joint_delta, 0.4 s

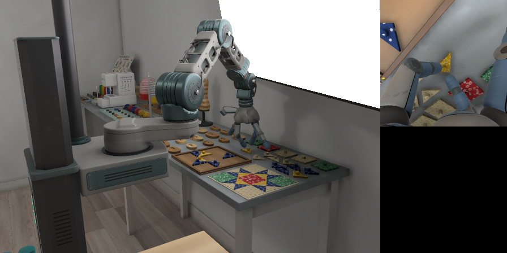R joints 20 -46 43 93 2 40 24, 621 128 43, 7 0 -100, 100 1 7, 16, tips 0 -18 158, 124 0 138, 0 18 157, -124 0 138. Torso joints 569. Base. Camera -245 -963 465, 46 85 -24, 87 -48 -3

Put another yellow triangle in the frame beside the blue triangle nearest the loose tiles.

R497505527496499478496500t500500500i500500500m500500500r500500500 B500500500
